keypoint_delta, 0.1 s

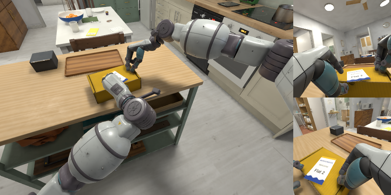R -84 423 616, -35 82 -45, -79 1 61, 0, tips 22 46 153, 24 70 155, 8 55 93. L -146 420 474, -28 67 69, 69 64 -34, 18, tips 21 -31 153, 23 -85 155, 9 -54 93. Base. Camera 516, 0 72 69, 100 0 0

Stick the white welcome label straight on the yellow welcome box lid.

R499506500503500496496500502t497499500i500500500m500500500 L500511506496501497490494499t500500500i500500500m500500500 B500500500
